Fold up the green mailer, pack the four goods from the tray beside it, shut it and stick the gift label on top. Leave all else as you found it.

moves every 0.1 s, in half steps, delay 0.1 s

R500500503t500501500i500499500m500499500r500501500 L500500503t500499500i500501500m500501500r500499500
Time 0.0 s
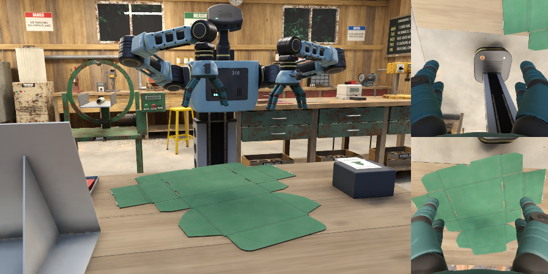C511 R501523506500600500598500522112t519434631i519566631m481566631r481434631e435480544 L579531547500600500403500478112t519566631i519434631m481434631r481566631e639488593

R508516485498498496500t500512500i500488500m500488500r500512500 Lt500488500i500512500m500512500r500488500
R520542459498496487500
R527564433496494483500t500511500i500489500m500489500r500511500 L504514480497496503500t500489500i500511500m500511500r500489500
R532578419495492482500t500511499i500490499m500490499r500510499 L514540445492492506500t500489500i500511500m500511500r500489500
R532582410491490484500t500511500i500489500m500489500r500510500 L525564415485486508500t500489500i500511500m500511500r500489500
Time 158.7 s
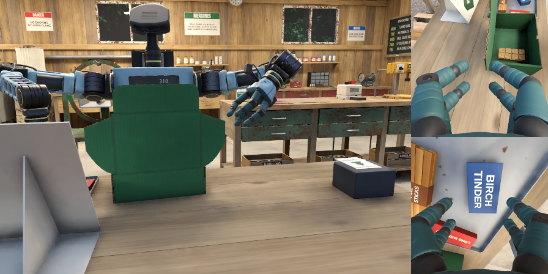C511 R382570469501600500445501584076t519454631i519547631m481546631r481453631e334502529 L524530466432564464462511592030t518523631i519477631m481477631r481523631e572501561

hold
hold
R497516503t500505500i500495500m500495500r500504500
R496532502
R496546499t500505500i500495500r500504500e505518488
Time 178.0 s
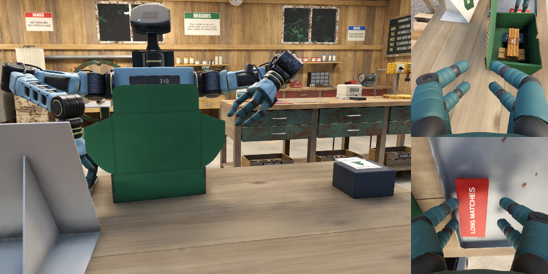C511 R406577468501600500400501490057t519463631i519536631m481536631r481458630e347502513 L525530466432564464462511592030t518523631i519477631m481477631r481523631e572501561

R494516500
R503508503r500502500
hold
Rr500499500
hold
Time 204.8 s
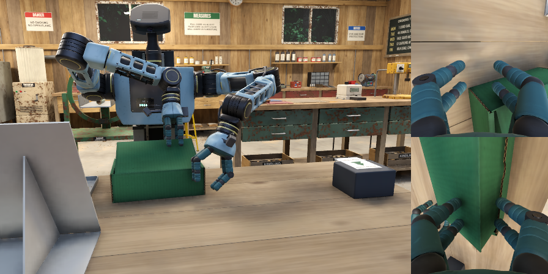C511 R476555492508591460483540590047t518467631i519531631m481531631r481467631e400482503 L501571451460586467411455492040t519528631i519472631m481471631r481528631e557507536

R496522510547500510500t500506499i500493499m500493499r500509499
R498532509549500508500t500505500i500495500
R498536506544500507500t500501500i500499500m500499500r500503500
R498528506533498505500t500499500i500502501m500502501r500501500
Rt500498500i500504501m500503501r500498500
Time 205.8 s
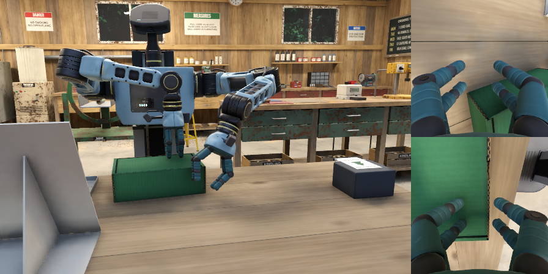C511 R476561495500600500480500598042t519470630i519529631m481529631r481471630e400493499 L501571451460586467411455492040t519528631i519472631m481471631r481528631e557507536

hold
L497500500
Ri500501500m500501500
hold
Rt500499501r500499501
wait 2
R497482500t500506499i500492499m500493499r500507499 L534490506499486504500t500496500i500505500m500505500r500495500e520494523
R497464495t500508499i500489499m500490499r500510499 L569480513495472509500e540488546
R491456459497500497500m500490499r500510499 L598474525492460512500t500496500
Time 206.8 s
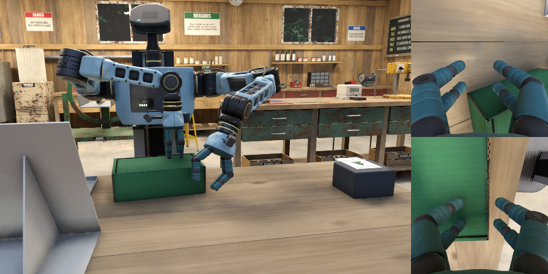C511 R476561495500600500480500598042t519471631i519529631m481529631r481471631e400493499 L502571451460585467411455491039t519527631i519473631m481472631r481527631e557507536

R486458423496498496500t500505500i500493499m500493499r500507499 L608474538491454513500t500496499i500505499m500504499r500496499
R481470410493498496500t500503501i500497501m500497501r500503501 L594480538494460510500t500499500i500501500m500501500r500499500
R483482434t500503501i500498501m500498501r500503501 L560488526496474507500
Rt500503501i500498501m500498501 L526496513
Rt500504501i500497501m500497501r500504501
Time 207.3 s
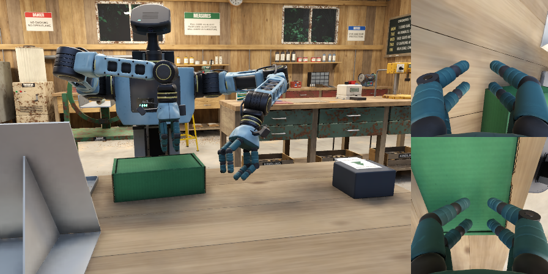C511 R474554482502600498479503598023t519480631i519519630m481520630r481481631e397492499 L521566456464580452421447470029t519523631i519478631m481477631r481523631e568505552

Rt500505500i500496500m500496500r500504500
Rt500506500i500496500m500496500r500505500
Rt500506500i500495500m500495500r500505500
Rt500506500i500496500m500496500r500505500
Rt500506500i500496500m500496500r500505500
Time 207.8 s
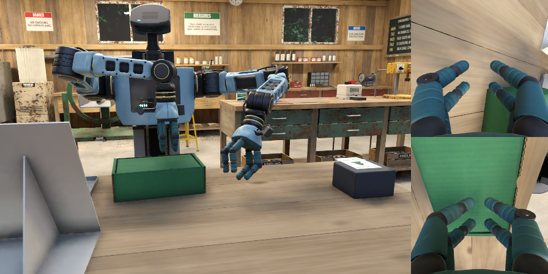C511 R473553481502600497479504598011t519487631i519514631m481515631r481487631e397492499 L522566456465580452421447469030t519523631i519477631m481477631r481523631e569506553

Rt500506500i500495500m500495500r500505500
Rt500505500r500505500
R499500510i500495500m500496500r500505500 L490498499500502500500
R503502521503502500500i500495500m500495500 L480500496501506499500
R496496496500500500500m500495500 L505498507499496501500
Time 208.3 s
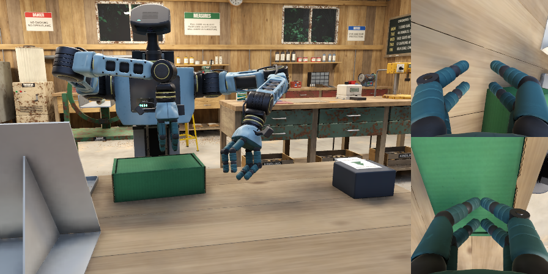C511 R473554481502600497479504598000t519494632i519509631m481509631r481494631e397492499 L522566456465580452421447469030t519523631i519477631m481477631r481523631e569506553

R486486450496498499500t500505498i500495498m500495498r500506498 L547492526496480504500
R475476408490496499500t500504498m500496498r500506498 L588486546492466509500
R468472386486496498500m500497498r500505498 L610484557489458512500
R463470379483496498500t500504498m500496498r500505498 L614484564488454513500
R459472378483496498500i500494497r500506497 L616484565488454513500
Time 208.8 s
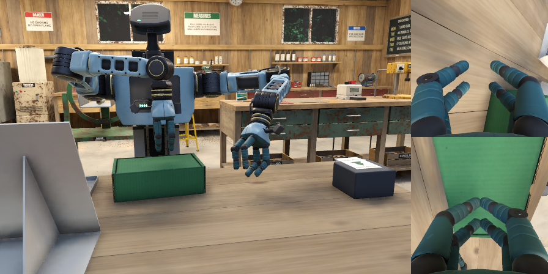C511 R471551471503600494478507597000t519495631i519508632m481508631r481495632e396492499 L532565461469577445428443461030t519523631i519477631m481477631r481523631e573507563

R465478404484496499500t500504498m500495497 L614486567488454513500
R475486443490498499500 L613486568487456515500
Ri500495498m500495498 L615486570485456516500
Rt500503498r500505498 L615486573485456516500
L618486572484458518500e482530602
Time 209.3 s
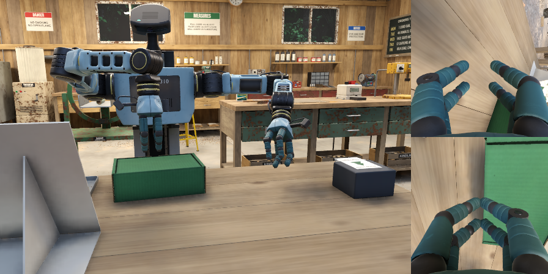C511 R465547454504599486476515596000t519495631i519507631m481508631r481496631e396492499 L557562473481569430450432447030t519523631i519477631m481477631r481523631e577512588

Rm500495498 L615486573483458519500
Rr500504498 L616486571483458519500
Rt500503499i500496498 L615488573481460521500
L615484573481460521500e469528571
L613484571481460521500e468530563
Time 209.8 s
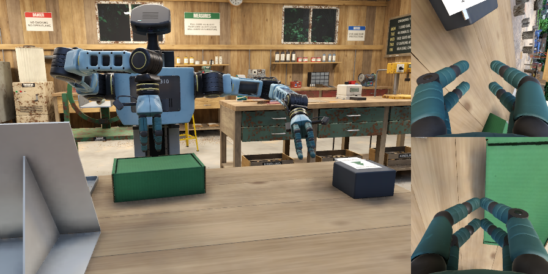C511 R465547453504599485476515596000t519495631i519507631m481508631r481495631e395492499 L581559487495558419477420444030t519523631i519477631m481477631r481523631e572518608

Rm500496498 L613482568481458521500
L609480564483458519500
L584484550487468515500
Rt500502499 L548488530492480509500
hold
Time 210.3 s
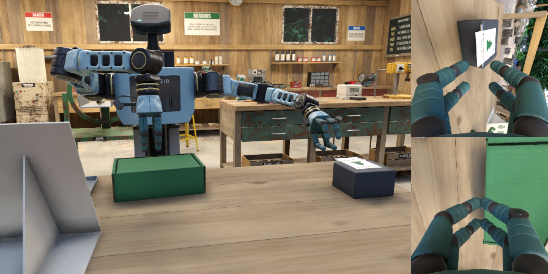C511 R465547453504599485476515596000t519495631i519508631m481508631r481495631e395492499 L604555500511548413504412452030t519523631i519477631m481477631r481523631e567522618

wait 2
R499498501r500504498
hold
Ri500497498
hold
L497496500
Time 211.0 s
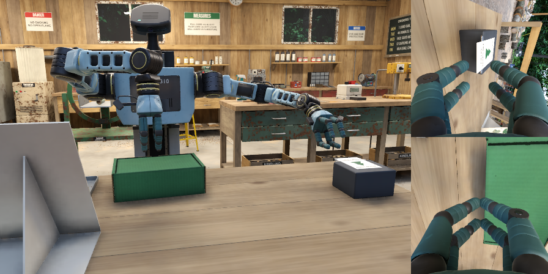C511 R465547453504599485476515596000t519495631i519508630m481508631r481495631e396492499 L607555502514547413508412454030t519523631i519477631m481477631r481523631e566523619

Rr500503498
Rm500497498
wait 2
L498514487t500495500i500505500m500504500r500496500
L501530472
L503544457m500504500r500496500
L506544452t500497499i500503499
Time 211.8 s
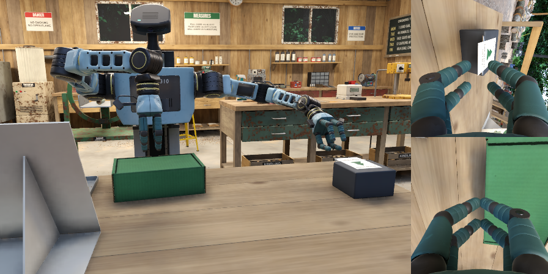C511 R465547453504599485476515596000t519495631i519508630m481508630r481495630e396492499 L607558499513547413508412454022t519519631i519481631m481480631r481520631e568522617

L505538446t500494498i500508498m500508498r500492498
L505528446t499500500i500500501m500501500r500499500
L506518452t500502501i500498501
L503508460t500503501m500498501
L504500469501500499500i500498500
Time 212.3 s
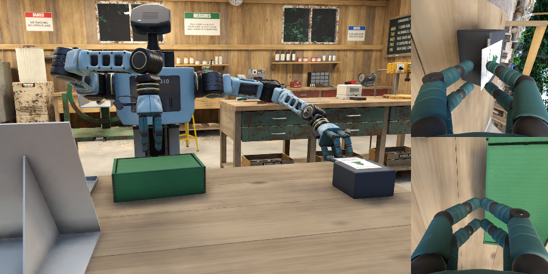C511 R465547453504599485476515596000t519495631i519508630m481508630r481495630e396492499 L609565488513547413508412454018t518517631i519483631m481483630r481517630e573520606

L503496473
L500496482
hold
hold
hold
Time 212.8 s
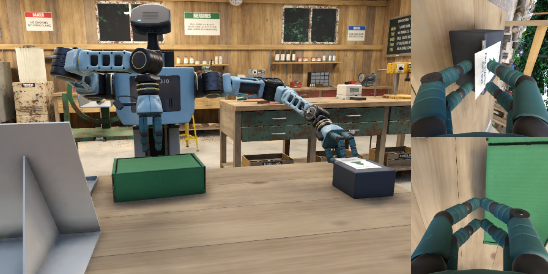C511 R465547453504599485476515596000t519495631i519508630m481508630r481495630e396492499 L609565483513547413507412453020t519518631i519482631m481482631r481517631e575518600

hold
Lt500495500i500505500m500504500r500496500
L497498500
Lt500495500i500505500m500505500
Lt500495500i500505500m500505500r500496500
Lt500495500i500505500m500504500r500496500
Lt500495500i500505500m500505500r500496500
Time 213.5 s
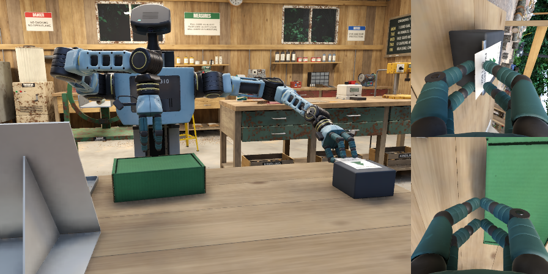C511 R465547453504599485476515596000t519495631i519508630m481508630r481495630e396492499 L609565483513547413507412453009t519512631i519487631m481487631r481513631e575517600

Lt500495500i500505500m500505500r500496500
Lt500499500i500505500m500505500r500496500
L496484507m500505500r500496500
L497458513t500498499i500502499m500501500r500499500
L494434522t500492497i500507496m500507497r500493497
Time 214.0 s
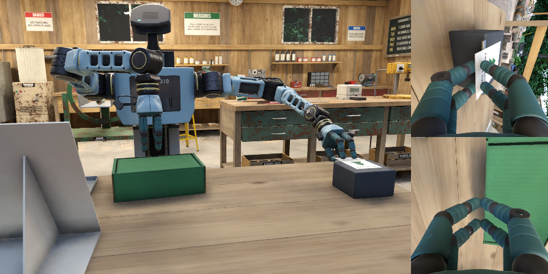C511 R465547453504599485476515596000t519495631i519508630m481508630r481495630e396492499 L609564483513547413507412453000t519509632i519493632m481493631r481509631e575517600

L493418529499500499500t500488495i500515492m500514493r500486493
L492412533t500487493i500519489m500518489r500482490
L492414530t500488494m500517490
L470424522r500484491
L429436504506500500500m500516491
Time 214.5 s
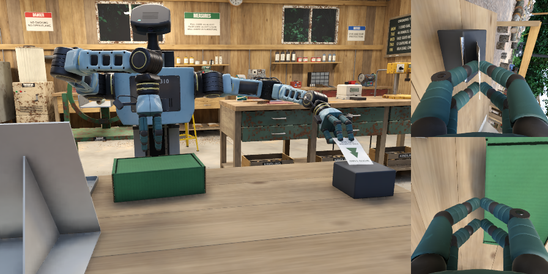C511 R465547453504599485476515596000t519495631i519508630m481508630r481495630e396492499 L609550488514547413507412454000t519505630i519494631m481495630r481506630e573518608

L392448492510500498500
L367456484513498498500e501492499
L359462484514498496500
L359464484512498495500
L357468486512498495500
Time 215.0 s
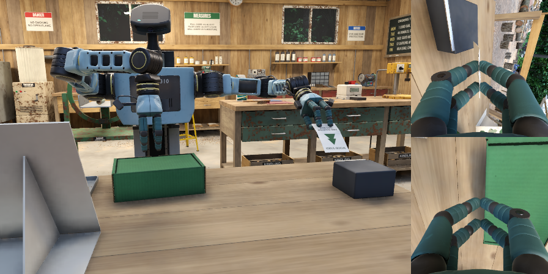C511 R465547453504599485476515596000t519495631i519508630m481508630r481495630e396492499 L589539488515552416506415448000t519505630i519494631m481495630r481506630e572516610

L356470487511498497500
L353474487513496498500
L355476489513496498500
L355478489511498497500
L355480489510498498500
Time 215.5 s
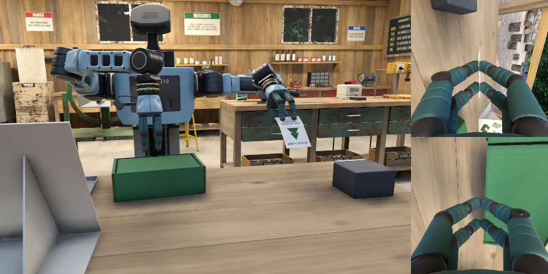C511 R465547453504599485476515596000t519495631i519508630m481508630r481495630e396492499 L560534485519559422505420441000t519505630i519494631m481495630r481506630e575513600

L354484490507498498500
L354486490507498498500e493452363
L354490490505498497500e482448355
L355492491504498498500e464446351
L354496493503498500500e447450349
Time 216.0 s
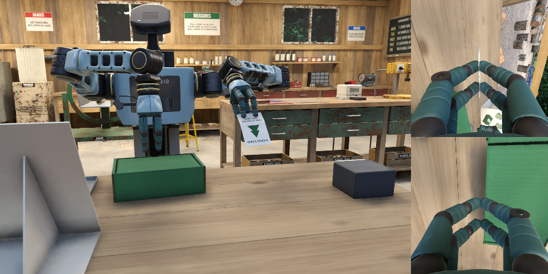C511 R465547453504599485476515596000t519495631i519508630m481508630r481495630e396492499 L531531483521563425505423436000t519505630i519494631m481495630r481506630e576505574

L352500494500498500500e430454350
L352506494e415460355
L352512494497498500500e398468361
L352518494493498502500e386478372
L354524496490500502500e380490385
